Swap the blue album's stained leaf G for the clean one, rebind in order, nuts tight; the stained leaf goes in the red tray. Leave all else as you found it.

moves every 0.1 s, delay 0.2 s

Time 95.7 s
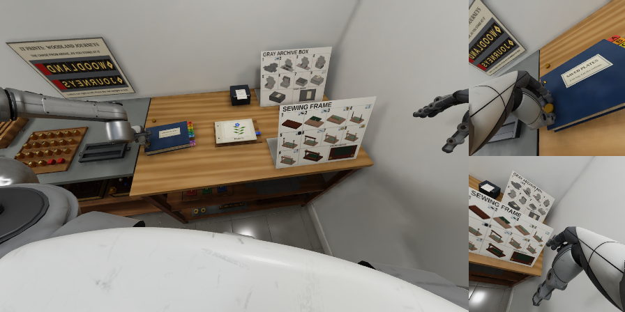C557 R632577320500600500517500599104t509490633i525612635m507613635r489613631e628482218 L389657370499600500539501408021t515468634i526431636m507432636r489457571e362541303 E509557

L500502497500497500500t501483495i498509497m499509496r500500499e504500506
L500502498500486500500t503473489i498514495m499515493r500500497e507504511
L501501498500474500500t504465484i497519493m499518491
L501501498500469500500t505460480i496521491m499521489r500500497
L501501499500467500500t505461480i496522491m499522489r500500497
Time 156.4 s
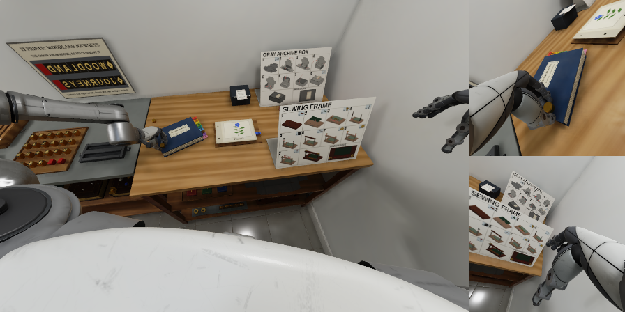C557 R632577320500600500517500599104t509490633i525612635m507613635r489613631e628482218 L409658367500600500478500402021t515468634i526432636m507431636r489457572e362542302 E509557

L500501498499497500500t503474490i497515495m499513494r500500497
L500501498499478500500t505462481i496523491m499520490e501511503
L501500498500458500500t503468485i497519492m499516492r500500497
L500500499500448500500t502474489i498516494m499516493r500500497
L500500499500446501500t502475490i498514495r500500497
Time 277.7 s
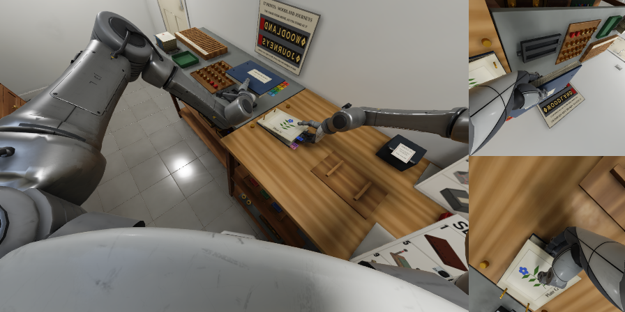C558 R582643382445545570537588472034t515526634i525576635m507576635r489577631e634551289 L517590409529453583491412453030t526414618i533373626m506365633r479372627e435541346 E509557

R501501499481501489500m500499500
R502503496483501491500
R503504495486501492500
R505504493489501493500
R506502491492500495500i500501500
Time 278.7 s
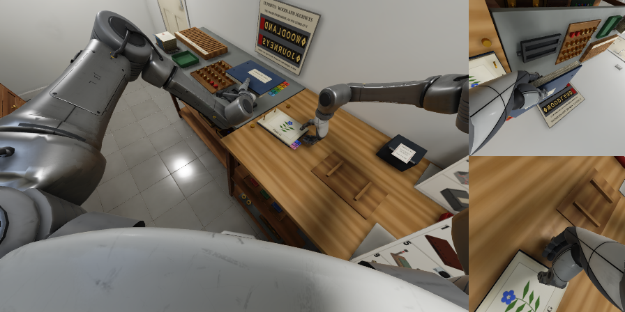C558 R588645375463582543554557438034t515526634i525576635m507576636r489577631e621542303 L518590409529453583491412453030t526414618i533373626m506365633r479372627e435541346 E509557

R509485478502502494500
R509494475502503490500
R509503471502504487500e495485503
R506505476502504488500
R502502488
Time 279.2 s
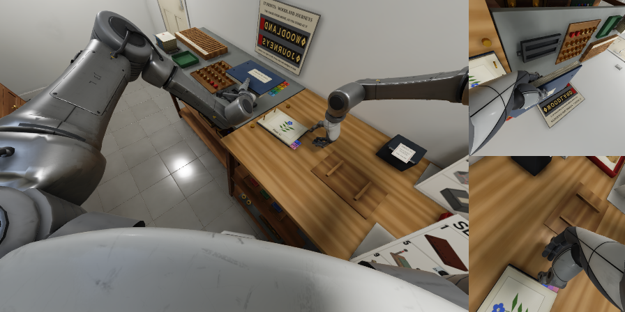C558 R594639365473584547558553438034t515526634i525576635m507576636r489577631e626534298 L518590409529453583492412453030t526414618i533373626m506365633r479372627e435541346 E509557

hold
hold
hold
R499498498
hold
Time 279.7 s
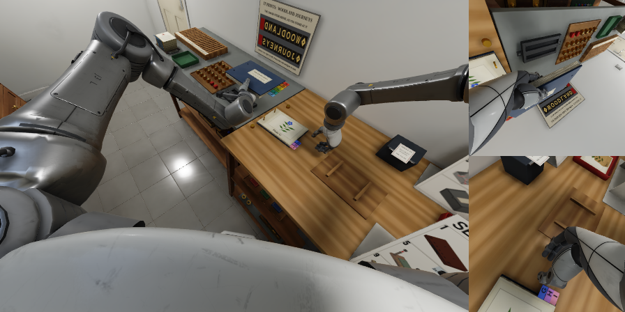C558 R595641361481585549560549437034t515526634i525576635m507576636r489577631e624530299 L518591409529453583492412453030t526414618i533373626m506365633r479372627e435541346 E509557

L505501495501500499500
L515507489500500498500
L523512484499500497500
L525513482498500496500
L525512482498500496500
L525512482498500497500e526516499
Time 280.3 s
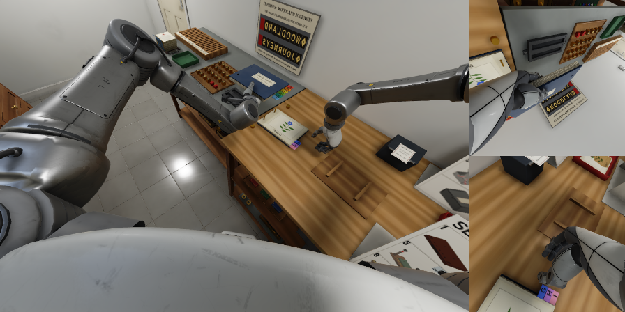C558 R596641361481585549560549437034t515526634i525576635m507576636r489577631e625530299 L524594405528454584490411455030t526414618i533373626m506365633r479372627e441545346 E509557

L524512482498500497500e527515498
L524512483498500497500
L524511483499500497500
L524514482498500497500
L524512483498500497500
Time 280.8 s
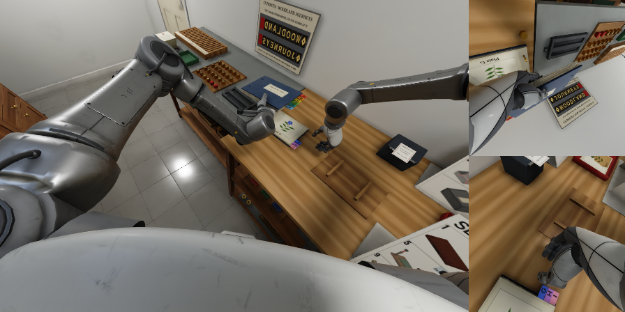C558 R595640361481585549560549437034t515526634i525576635m507576636r489577631e624530299 L537601397525457587485410460030t526414618i533373626m506365633r479373627e453552345 E509557

L524512483498500497500
L523512483499500496500t506479477
L521513484499500497500
L516512487499500498500e519512492
L511512491499500498500i497529508
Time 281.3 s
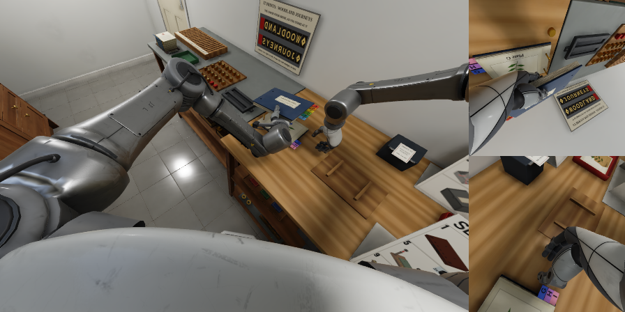C558 R595640361481585549560549437034t515526634i525576635m507576636r489577631e624530299 L551610388523460589481409464030t526414618i533373626m506365633r479372627e465562342 E509557

L505512495
L501512497r500503501
L499508499
L499503499
hold
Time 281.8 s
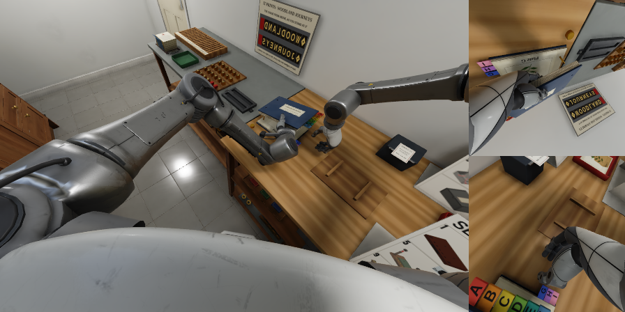C558 R595640361481585549560549437034t515526634i525576635m507576636r489577631e624530299 L556619384522462590480408466030t526414618i533373626m506365633r479372627e471570338 E509557

hold
L498500499501500498500t505479478
L498503500
L498504500500501498500
L498503500500501498500
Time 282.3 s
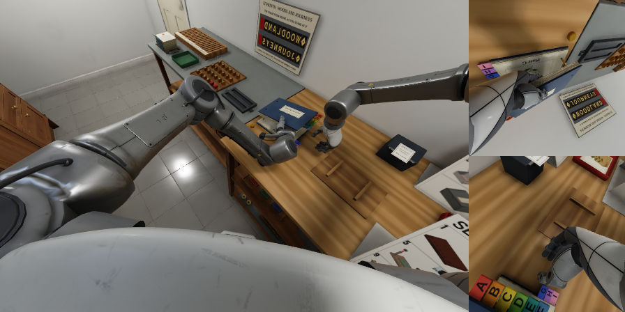C558 R595640361481585549560549437034t515526634i525576635m507576636r489577631e624530299 L556620384522462590478408466030t526414618i533373626m506365633r479372627e471571338 E509557

L498503500
L498504499r500503502
L498503499501500499500
L499503499
L499503499
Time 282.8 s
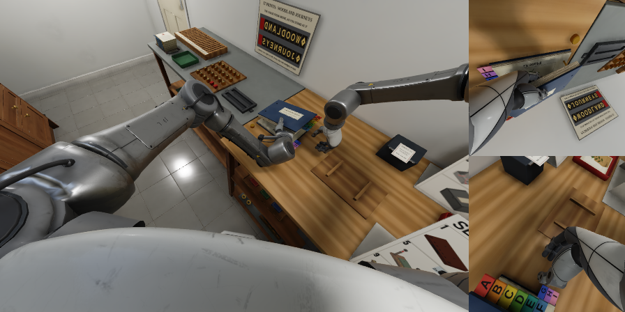C558 R595640361481585549560549437034t515526634i525576635m507576636r489577631e624530299 L556624385522462590477408467030t526414618i533373626m506365633r479372627e471573337 E509557

L499503499
Lr500504502
hold
L498498499
hold
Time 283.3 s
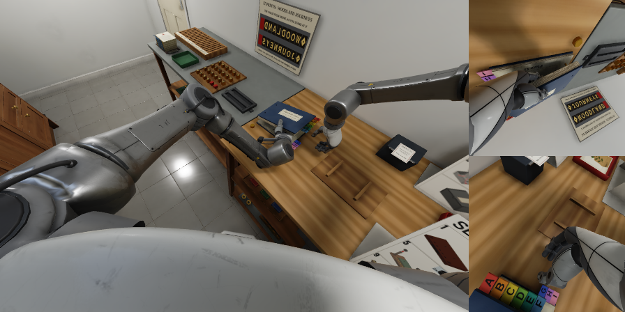C558 R595640361481585549560549437034t515526634i525576635m507576636r489577631e624530299 L556626385522462590477409467030t526415618i533373626m506365633r479372628e471574337 E509557

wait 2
Rt499496500i500504500m500504500r500503500 L499500499
R498498500501500501500t499493500i500507500m500507500r500507500 L499503499
R495493508504502505500t498490500i500510500m500510500r500510500 L499505499r501503501
R492488517508504510500t498490500i500509500m500509500r500510500 L499505498
R490486521510505512500i500506500 L499505498
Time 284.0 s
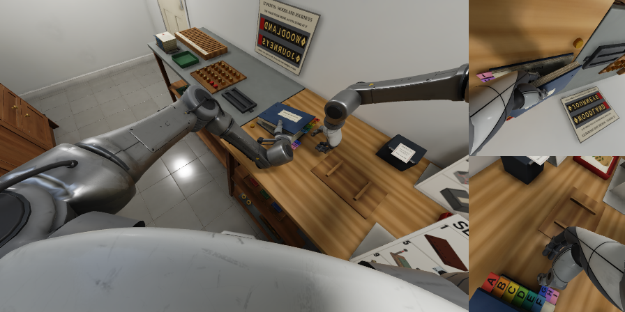C558 R595640362480584550559551437043t514521634i525581635m507581636r489581631e624530299 L556627385522462590477409467030t526415618i533373626m506365633r479372628e471575336 E509557

R490488520510504511500 L499504499r500504501
R490494516509502509500 L498502499
R489500513507501506500 Lt506478477
R489503511505500504500
R489504509504500502500
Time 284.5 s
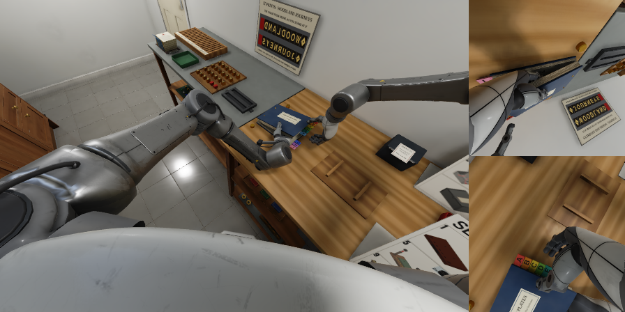C558 R590635373469571564544570444059t512513634i525588635m507588636r489589631e628532295 L556631385522462590477409467030t526415618i533373626m506365633r479373627e472578335 E509557

R490502508 Lr500503502
R490500507 Li496528508
R492498505 Lt506478476
R494495503
R497491502
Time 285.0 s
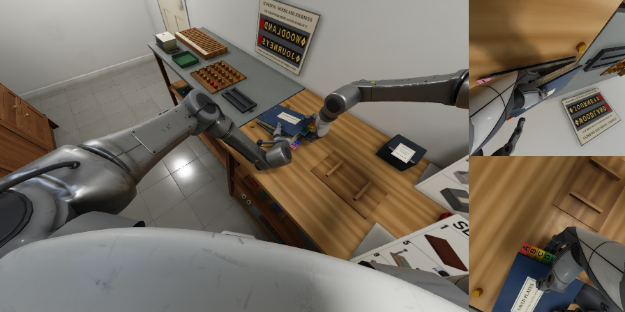C558 R585637378468567567542574447059t512513634i525588635m507588636r489589631e626536298 L556631385522462590477409467030t526414618i533373626m506365633r479372627e472578335 E509557

R498490501
R498493499
Lr500503502
Lt506478475
Rr500498500
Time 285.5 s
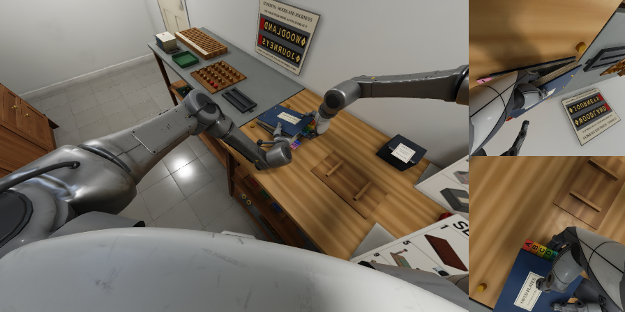C558 R584634380468567567542574447059t512513634i525588635m507588636r489591631e625535299 L556631385522462590477408467029t526414618i532373626m506365633r479373627e472578335 E509557

Lt503489487i500506502m500496496r498492496
Lt498509500i498487492r501484490
Lt499509499i496485491r503483488
Rr499498500 Lt499510498i494487492r506486489
L499499499t498513501i498497499r505495495
Lt497514506i501503503r503503502
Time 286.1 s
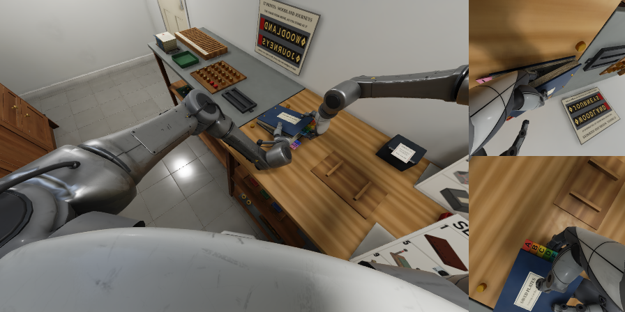C558 R584634380468567567542574447059t512513634i525588635m507588636r489590631e625535299 L556630385522461590477409466041t525419616i531363620m506361629r480358619e472578335 E509557

Lt498510507i504510507
Lt499504506i504511507
Rr500497500 Lm499499500r501502501
Li501503502
Rr501497500 Lm499498499r502502501
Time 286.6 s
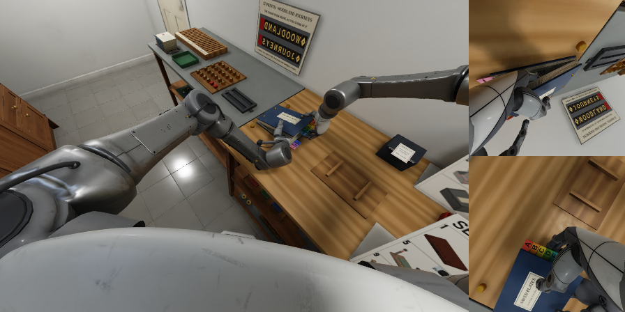C558 R584634380468567567542574447059t512513634i525588635m507588636r488590631e625535299 L556630385522461590476409466053t522435623i532369625m506361630r484358618e472578335 E509557

Lm499498498r502501500
Lm500498498
Lr501500500
L499500499m501498498
hold
Lm501497498
Lm501495497
Lm501494497
Rr500498499 L498500499500500500500m500493497
hold
Lm499495498
L499500499m499497498
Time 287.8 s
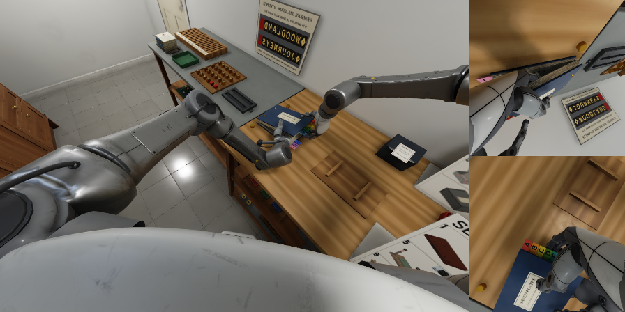C558 R584634380468567567542574447059t512513634i525588635m507588636r489589631e625535299 L556630385521461590476409467054t522434623i533369625m506359629r487360618e472578336 E509557

L499501499i500502501m499498498
Rr500498500 L499502499m499500497
Lm499498496
L499502499m500496495
Lm500490493
Rr500498500 Lm501485491
Lm501482490
Lm501483490r501501500
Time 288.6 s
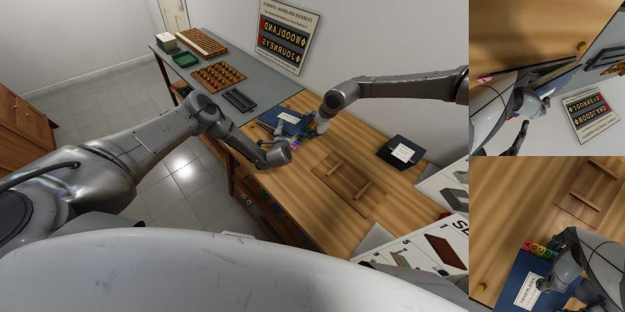C557 R584634380468567567542574447059t512513634i525588635m507588636r489589631e625535300 L556631385521461590476409467050t522434623i533369625m506366630r487360618e472578336 E509557

Lm501483490
R499497500 L498502499r502501500
R499496500 L498500499m500488491r502501501
Lm500491492
Rr500497500 L499500498m500495493
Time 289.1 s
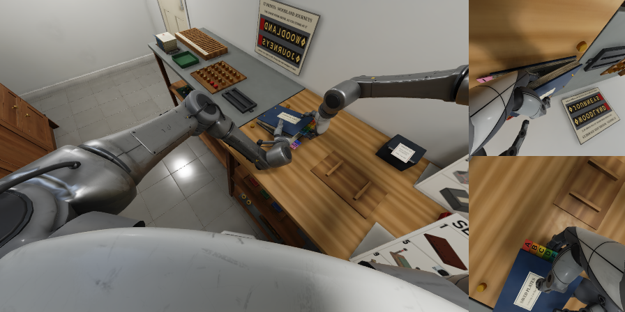C557 R584634380468567567542574447059t512513634i525588635m507588636r489590631e625535300 L556630385521461590476409466055t522434623i533369625m506357628r489361619e472578336 E509557

Lm500497495
Lm500499497
Li502501501m500498498r499503502
Li502498499m499496499r497505504
Li502496497m499497500r497505504
Rr500498500 Li501495495m499498501
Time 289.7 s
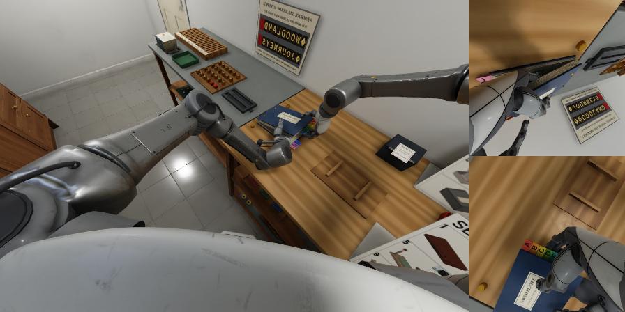C558 R584633380468567567542574447059t512513634i525588635m507588636r489589631e625534299 L556630385521461590476409466052t522434623i533368625m506363628r490362620e472578336 E509557

Li500493494m500499501r499502501
Li499499499m500498501
Li498502502m501499500
Li497505505m501501500
Li496504504
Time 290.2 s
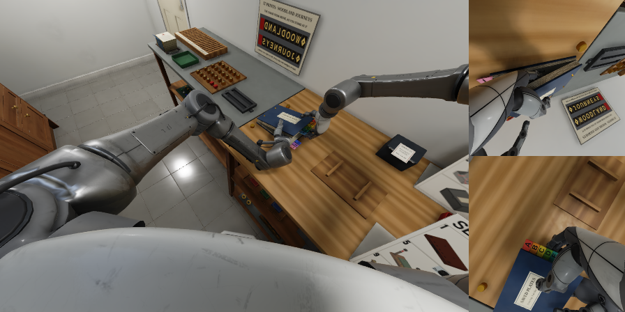C558 R584633380468567567542574447059t512513634i525588635m507588636r488590632e625534299 L556630385522461590476409466056t522434623i535363621m505359630r487368624e472578335 E509557

Rr500496500 Li497501501m500501499
hold
Li500497497m499499498
Rr500496499 Li500499499m499498498
L498499498i501499500m499496497
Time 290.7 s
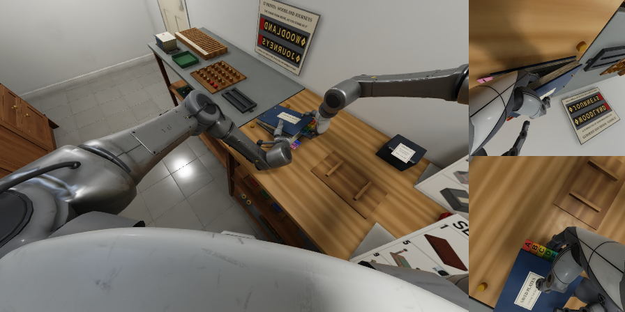C558 R584633380468567567542574447059t512513634i525588635m507588636r488590632e625534299 L556630385521461590476409466053t522434623i530367624m506362630r486368624e472578335 E509557

L497498492499500500500m499495497e500496501
Rr501496499 L495497485498500500500i500501501m500494497
L493496480497501501500i500500499m501494498
L493495478496501501500i501495496m503497500
L492495478496500501500i500500499m503501502
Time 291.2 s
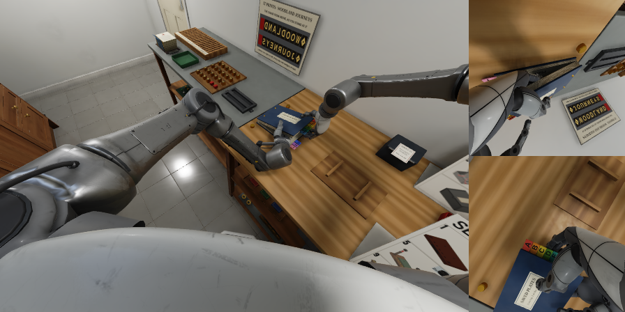C558 R584633380468567567542574447059t512513634i525588635m507588636r488589631e625534299 L555630382522463590476408468056t522434623i531365623m505359628r486368624e471577336 E509557

L493495478497500501500i499502501m501505503
Rr500497500 L493494476497500500500i497503503m499504502
R499499498 L492494475498500500500i497501501
R499503498499500500500 L492492476498500500500i497501501m499501500e498498501
R500508498497500499500r500496500 L492488477499500500500e499494502
